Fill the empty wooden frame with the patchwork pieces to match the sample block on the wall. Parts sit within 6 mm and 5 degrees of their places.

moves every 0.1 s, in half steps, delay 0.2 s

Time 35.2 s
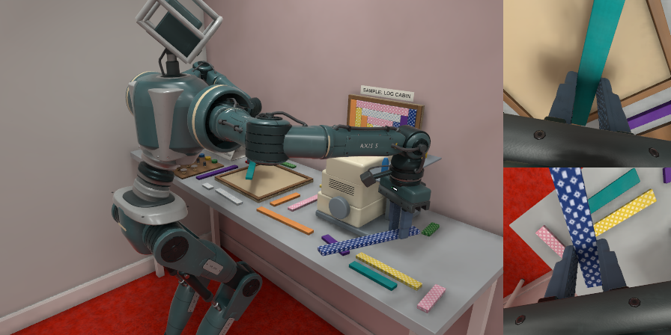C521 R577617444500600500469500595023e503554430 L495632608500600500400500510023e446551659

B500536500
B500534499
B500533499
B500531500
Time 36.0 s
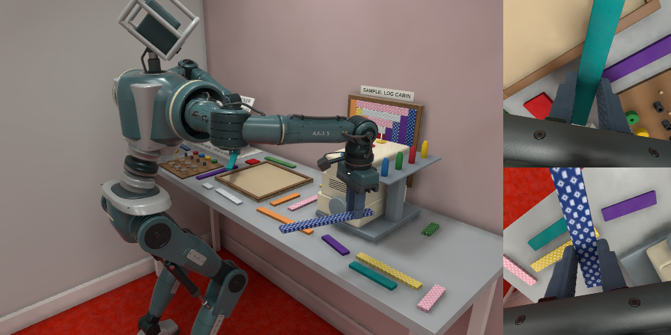C521 R557616468500600500469500595023e482554455 L476631632500600500401500510023e426551684

B500518500
B500515500
B500511500
B500508500
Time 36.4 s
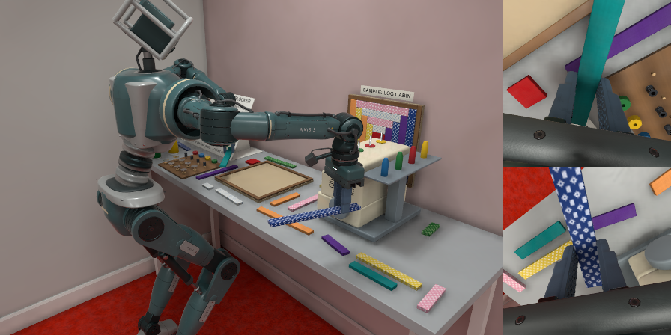C521 R552616475500600500469500595023e477554461 L470631639500600500401500510023e421551690

B500505500
hold
hold
R498500504
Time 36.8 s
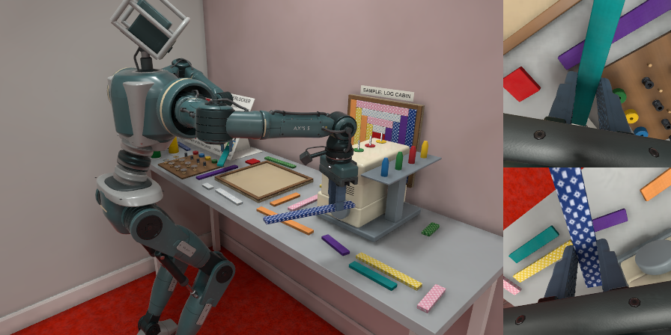C521 R550616477500600500469500595023e476554463 L468631642500600500401500510023e419551692

R489498526500496500500
R474498552500492500500
R458500569500488500500
R446504579500486500500
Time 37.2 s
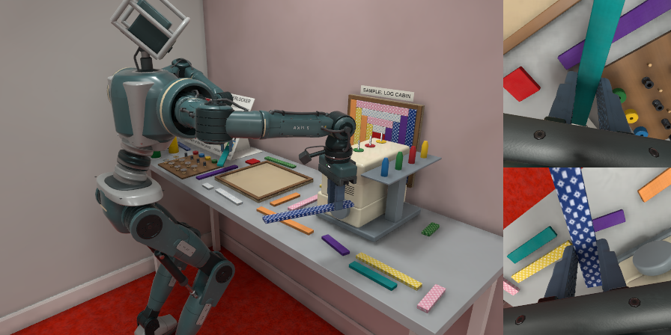C521 R549616481500600500467500594023e475553463 L469631642500600500401500510023e419551692

R437508589500486500500
R434512598500486500500e492502499
R440512603502486501500e506510500
R450512607501488503500
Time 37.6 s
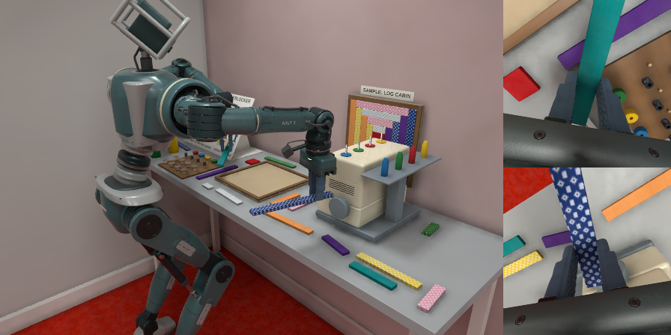C521 R537618499501600499458501591023e471552462 L468631642500600500401500510023e419551692

R464512613501490503500
R476514616500492500500
R489514617500492500500
R498514616500494500500
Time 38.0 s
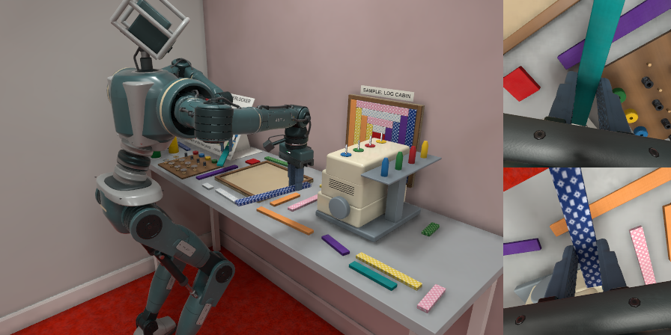C521 R527620522500600500450500587023e482554465 L468631642500600500401500510023e419551692

R506516617500496500500
R515516616500496500500
R522518615500496500500
R527522613503496499500e580538595
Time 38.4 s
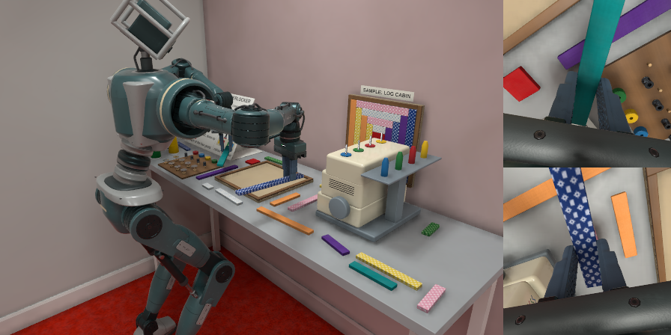C521 R526623545500600500447500585023e499560475 L468631642500600500401500510023e419551692

R532524612503496499500e568532597
R534526611501494498500e559532604
R533530604500494500500e547532601
R528534596500494500500e535526594
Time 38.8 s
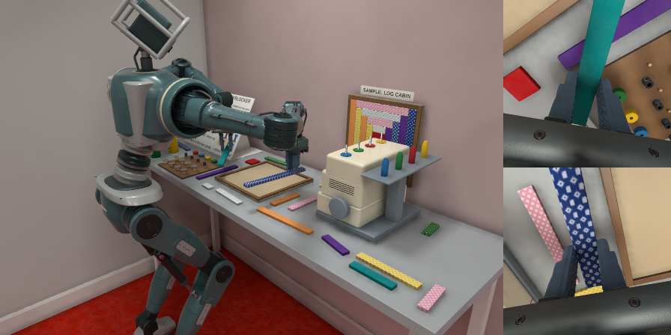C521 R533629572500600500444500583023e520571501 L468631642500600500401500510023e419551692

R520534577501492498500
R510532560501490498500
R504520532
hold
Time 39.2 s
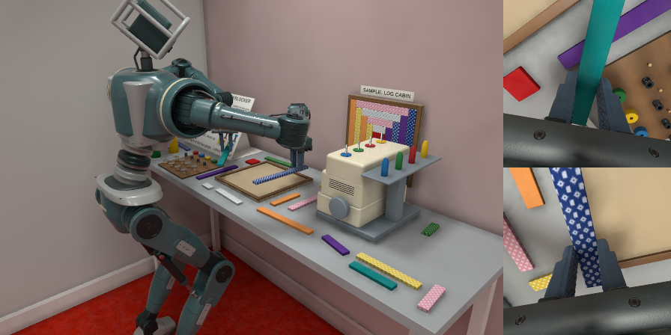C521 R537636591500600500440500580023e526576518 L468631642500600500401500510023e419551692

R502500501
hold
R500502500
R500516500503500497500
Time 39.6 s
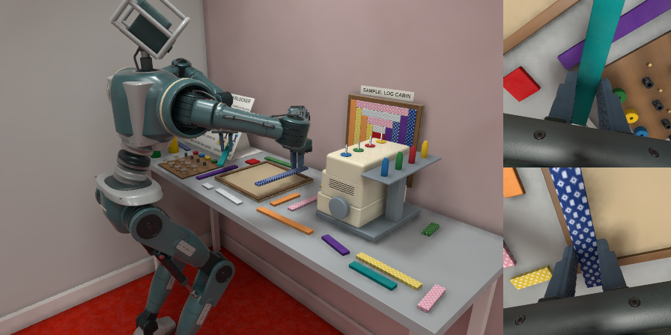C521 R538638594500600500439500579023e526577520 L468631642500600500401500510023e419551692

R498530499504500495500
R499534497503500497500
R501528498
R501520498
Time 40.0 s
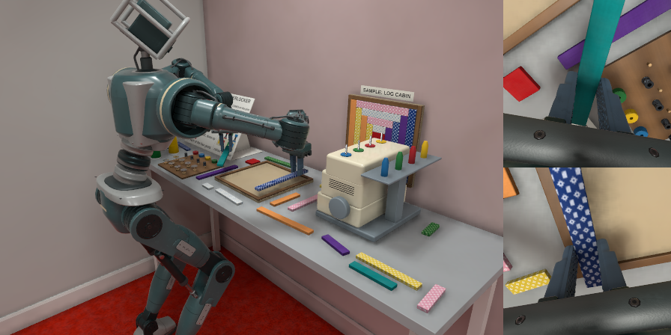C521 R537643594502600502439500579023e525578519 L468631642500600500401500510023e419551692

R499514497
R499508493
R498504488
R499506491499500502500
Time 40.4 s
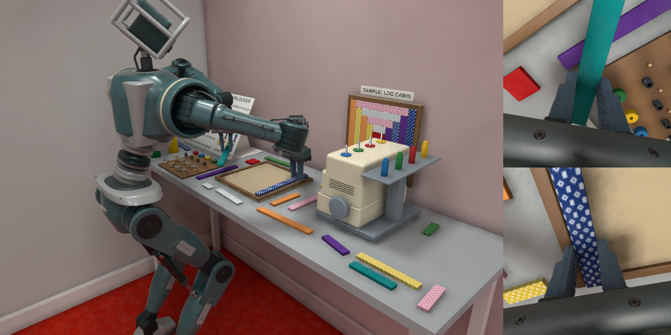C521 R537647593502600502439500579023e525580518 L468631642500600500401500510023e419551692

R501510498496500505500
R501510498
hold
hold
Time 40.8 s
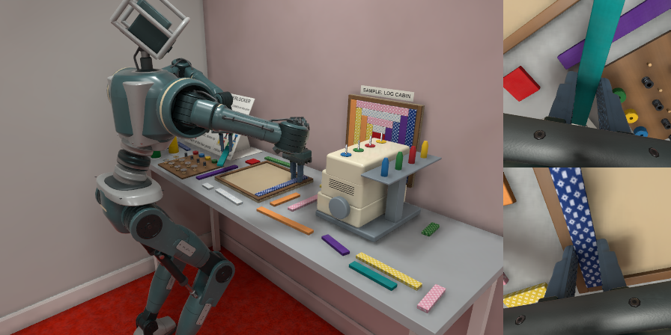C521 R537648592500600501439500579023e525580518 L468631642500600500401500510023e419551692

R500500500
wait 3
R500500500500500500510
R500500500500500500509
hold
hold
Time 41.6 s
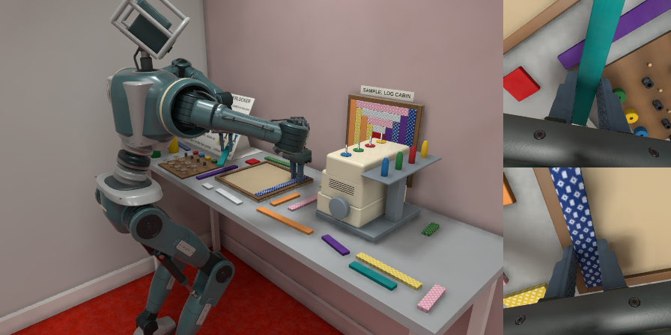C521 R537648592500600501439500579032e525580519 L468631642500600500401500510023e419551692

R500496500
R500484500
R498470504500504500500 L500500494500496500500
R496466516500514500500 L501498477500486500500
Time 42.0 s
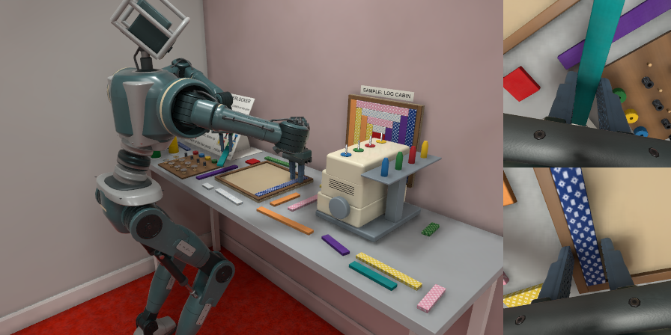C521 R537647592500600500439500579032e525580519 L468631642500600500401500510023e419551692

R492470529500528500500 L505498457500476500500
R492480540500540500500 L510502444500470500500
R491486548500550500500 L516508435500464500500
R491488553500556500500 L516512429498460499500
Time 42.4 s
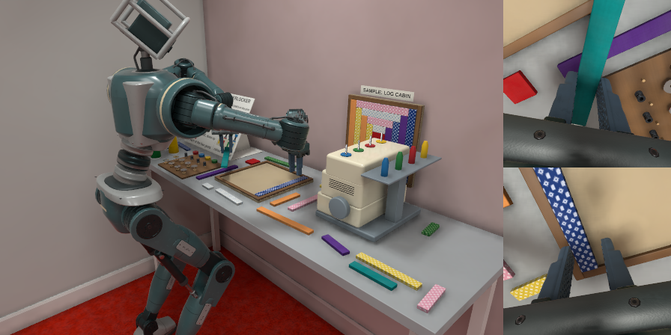C521 R536640597500600500451500587032e525579521 L469631635500600500400500498023e423551690

R491484555500558500500 L513512425498458499500
R489480554502558501500 L510512424498458499500
R486476555502558501500e503492551 L506514422500458500500
R487474553500556500500 L503512425500460500500
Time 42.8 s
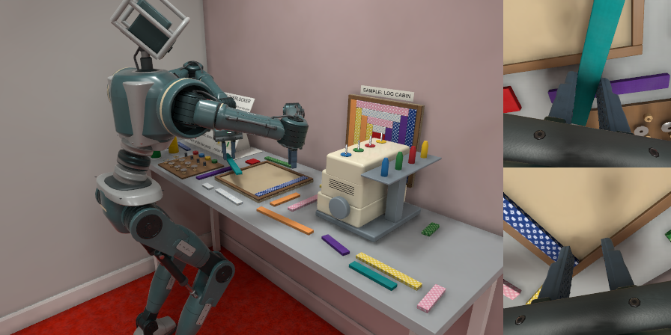C521 R534637610500600500495500600032e527580534 L473634618500600500406500465023e437554679

R488474549500550500500 L502510432498466499500
R490482546501540498500 L504510443498474499500
R491490537501528498500 L506508459500482500500
R493496521502516501500 L502504479500490500500
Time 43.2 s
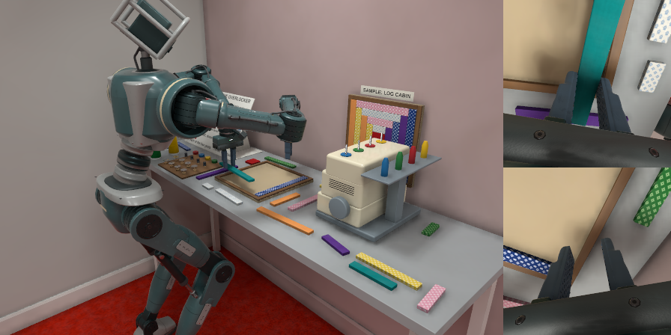C521 R531632619500600500529500596032e527579543 L473636605500600500417500444023e444556670

L500502496
R500502500500500500500
L500500500
L500506500501500503500
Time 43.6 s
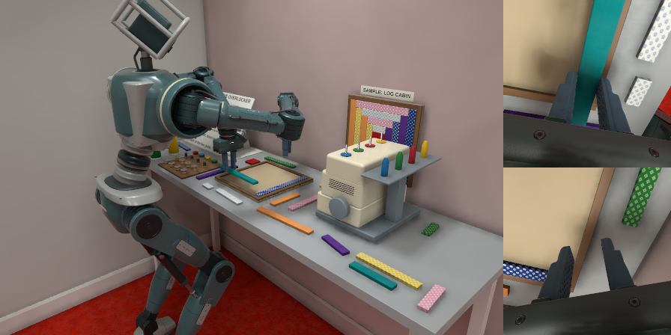C521 R530631623500600500539500592032e526579547 L474637601500600500421500439023e447558666

L504522500505500504500
L504532500507498505500
L504530500
L502526501
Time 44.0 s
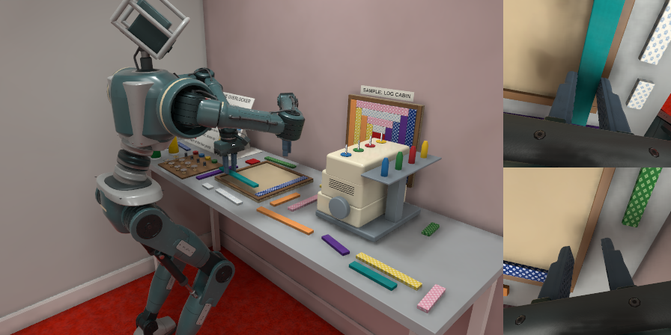C521 R530631623500600500538500592032e526579548 L474640601498600502421500439023e447559665

L499520497
L500512494
L500506489
L497504490
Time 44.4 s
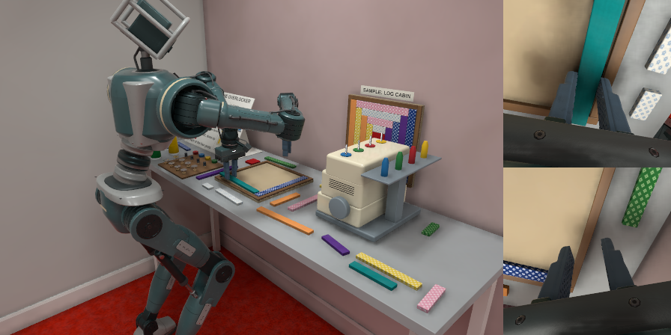C521 R530631623500600500538500592032e526579548 L475645600498600503422500438023e449562662

L498508495496502498500
L499512497494502498500e499500502
Le501496498
hold
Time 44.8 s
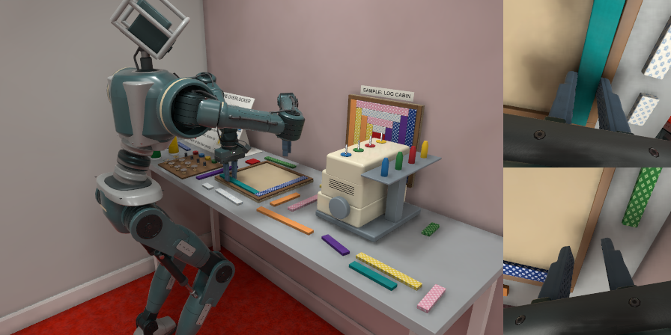C521 R530632623500600500538500592032e526579548 L474647599499600501422500438023e449563662

hold
hold
L500500500500500500500
hold
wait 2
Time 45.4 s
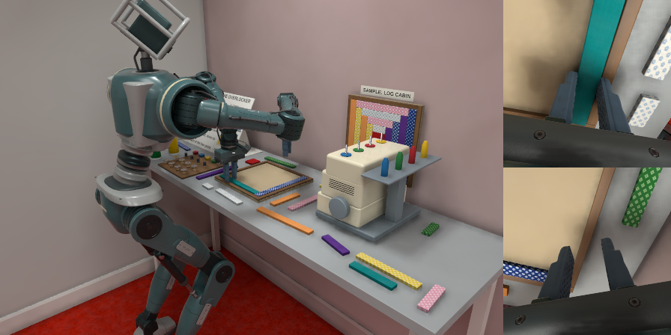C521 R530632623500600500538500592032e526579548 L474647599499600500422500438023e449562663

L500500500500500500511
hold
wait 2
L500498500
L500486500
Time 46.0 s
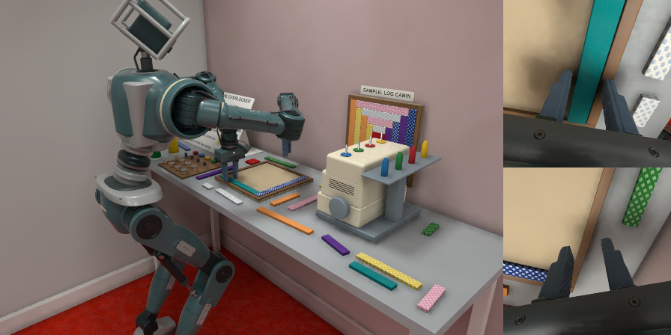C521 R530631623500600500538500592032e526579548 L474647599499600500422500438034e449562663

R499500502 L499472502500498500500
R497502512500502500500 L495468511500486500500
R495506522503504499500 L491472522500472500500
R494508530503510499500 L488482530500460500500
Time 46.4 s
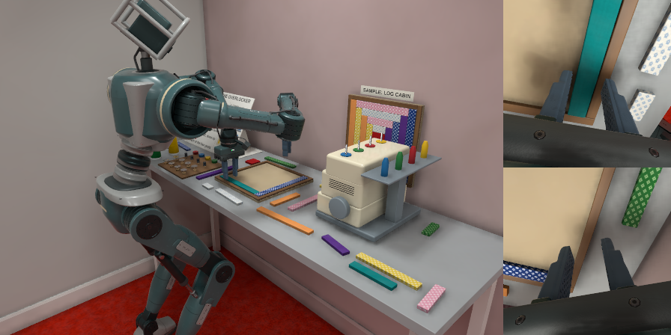C521 R530632624500600500539500592032e526579549 L474642600499600500424500435034e448560664

R493506534503514499500 L486492535500450500500
R492504540503518497500 L484498539500442500500
R491504542505520498500 L483498541500440500500
R491502542505522498500 L481496540500438500500
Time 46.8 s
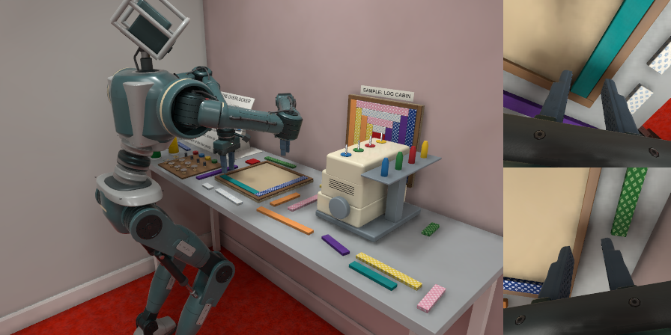C521 R529633631501600502547497588032e524581555 L471640607500600500452500412034e443557671

R491502542503522497500 L481494540500438500500
R491500544503520497500 L481490540500438500500
R491498544506518496500 L483488541500438500500
R491498542506518496500 L483486541502438501500e468484530
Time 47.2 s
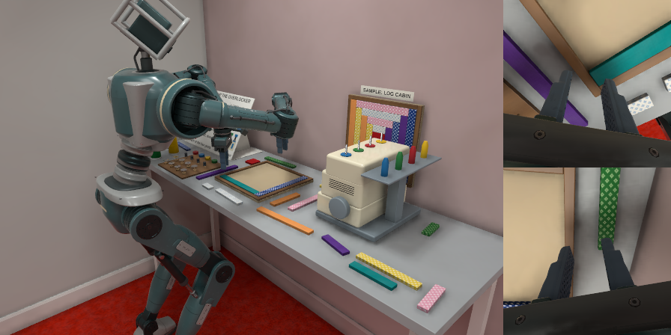C521 R527633639503600504559495580032e522581560 L467639615500600500490500400034e438557677

R491500542503518497500 L481484540501440503500e466482529
R492502540503518497500 L481484540499442502500e465484527
R492504536503514497500 L482486538500446500500e462488530
R493506527503510499500 L483492536500456500500
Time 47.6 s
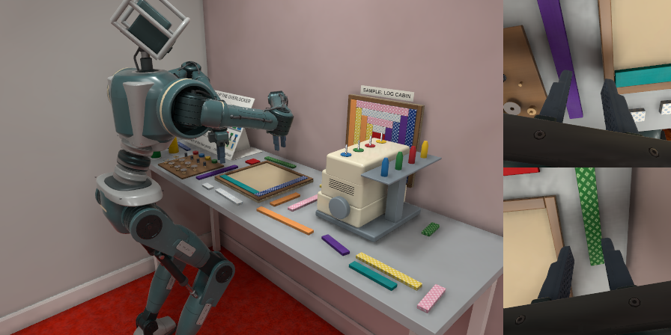C521 R525633648506600506569491571032e519581568 L464635623500600500535500407034e431554684

R493510521 L484498533500466500500
R495506511500502500500 L490502520502482501500
L495502507
L500500500
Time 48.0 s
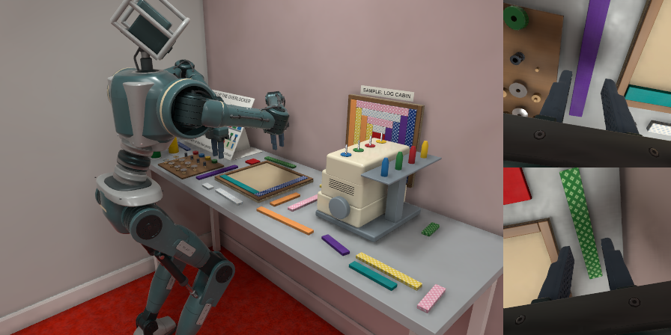C521 R523635654507599507574490567032e516581574 L460634631500600500562499421034e423552690

R500500500
R504508495 L497504497
R521540476 L486520486498498499500
R535568458501502498500e514526460 L476538475
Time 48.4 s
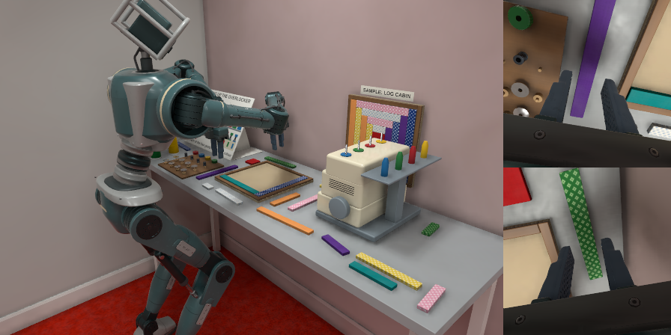C521 R524635654508599507574490567032e516582574 L460634631500600500562500422034e423552690

R535566462 L472544469
R524548478 L471544471500498500500
R515532491 L473542476
R505522498 L479540483
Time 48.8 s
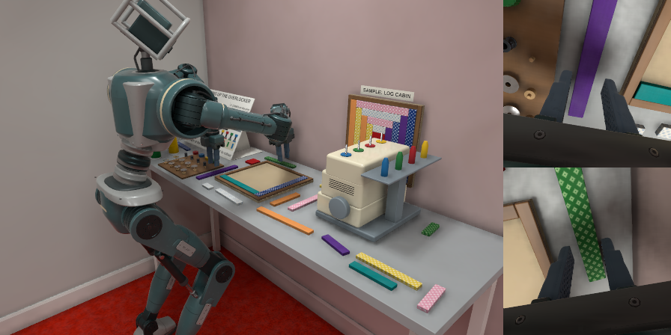C521 R530648646509599507574489566032e518587568 L454643625500600500563500423034e426559688

L487532488
L495522496
L500510500
R500500500
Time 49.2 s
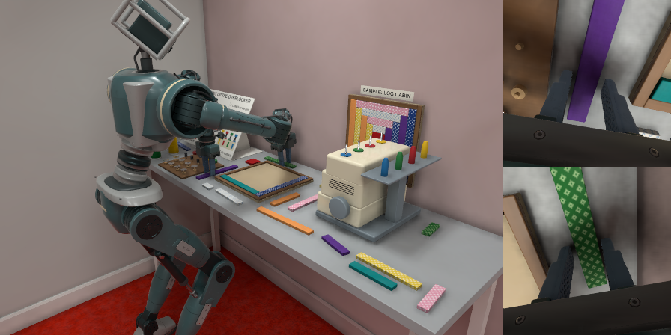C521 R531651646508599507574489566032e517588568 L451650622500600500564499423034e428564687

hold
hold
R500500500499500502468 L502500501500500500466
hold
R499500502500500500500 L500500500
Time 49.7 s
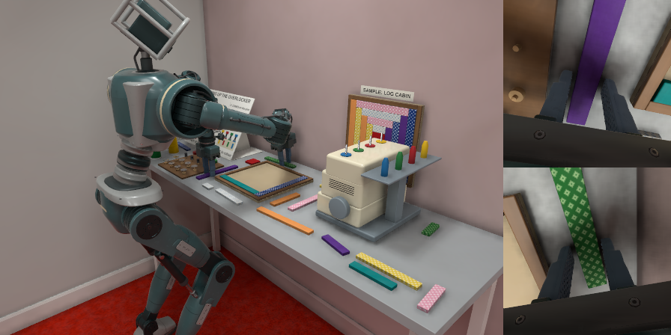C521 R531651646508599507574489566029e517588568 L451650622500600500563499423034e428564687

R500500500
R500496500 L500496500
R500486500 L500484500
R500470500 L500476500e501478503
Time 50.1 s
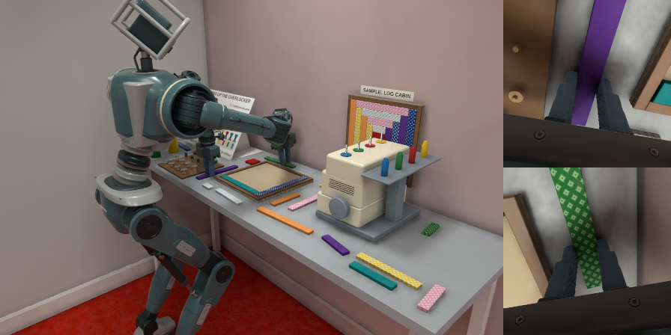C521 R531651646508599507574489566024e517588568 L451650622500600499563499423023e428564687

R500450496500496500500 L504478500
R499434482500492500500 L510484497
R497432445497482501500 L515486500
R498434410497470503500 L520484499
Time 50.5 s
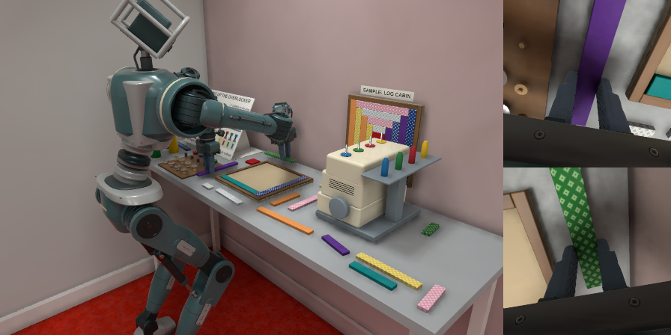C521 R531641645508599507572489568024e520584565 L452646622500600499563499423023e428561687

R497452386497462503500e537478390 L522484498
R495470377494456504500 L524484499
R492484371494448504500 L524484499
R489492370494442504500 L524484499
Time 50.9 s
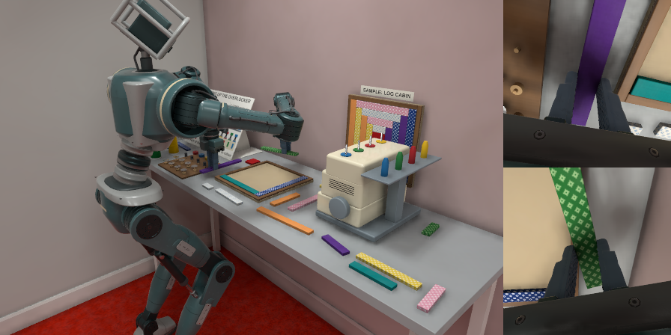C521 R530631626506600508556490582024e525580550 L456643622500600499564499423023e429559686

R487500369495438502500 L524486499
R485504373493438501500 L524484499
R484508370493436501500 L524484499
R482510369495438502500 L524484499
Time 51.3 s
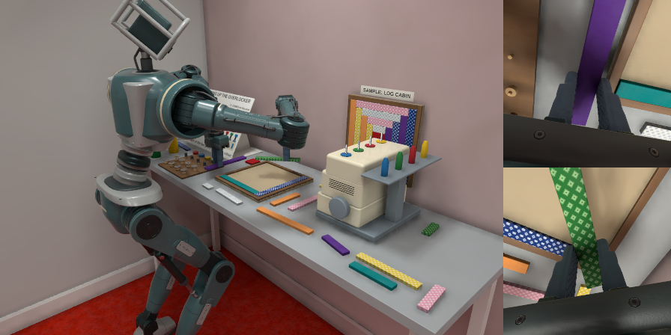C521 R528629595501600506511494599024e525577517 L462639622500600499564500423023e431557685

R482508371495442502500 L524482499
R483508374496448500500 L524482499
R483508374496454500500 L522482500
R483506372496460498500 L522482498
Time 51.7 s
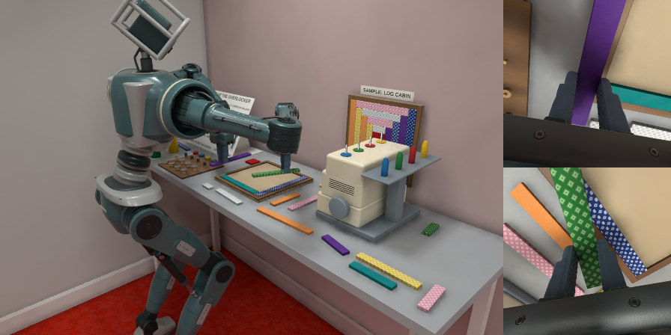C521 R524630568499600503468497595024e514570491 L467635622500600500564500423023e432556683

R485504373496466498500 L522484498
R486504375497472501500 L522488500e508486490
R488504376497478501500e394440437 L519492501e511490489
R491502380498484499500e397448451 L515496500
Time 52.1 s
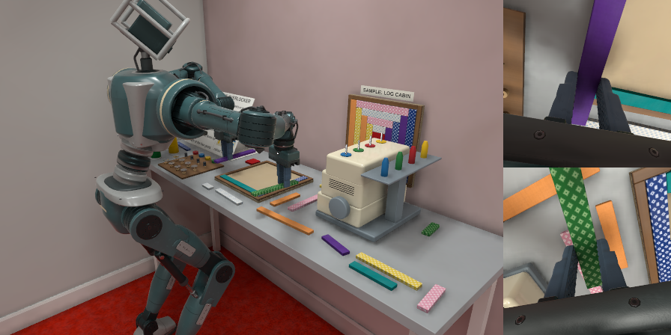C521 R521631540500600501445499583024e494557472 L472632622500600500563500423023e433553682

R494500400500490500500e412460466 L507500499
R496500425500494500500
R497500460
R499500487 L500500500
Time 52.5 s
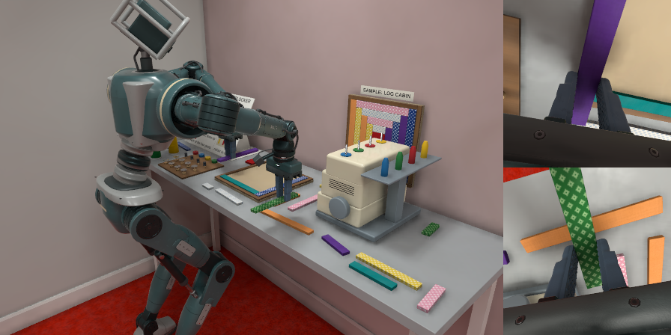C521 R520631518500600501437500578024e475548464 L474631622500600500564500423023e434553681

hold
hold
hold
B499496500
B497490500
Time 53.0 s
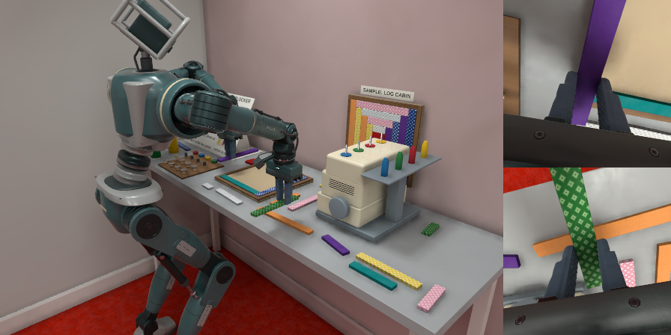C521 R519631516500600500437500578024e474547463 L474631622500600500564500423023e434553681

L501500498502500501500 B495484500
B494478500
B493474500
B492470500
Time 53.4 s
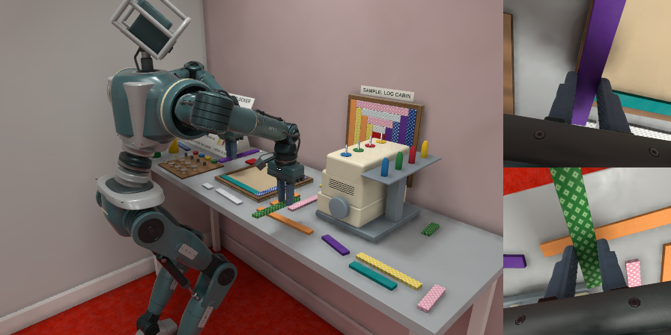C521 R521631513500600500437500578024e475547460 L475631618500600500564500423023e436553677

B490467500
B490465500
B490465500
B490466500
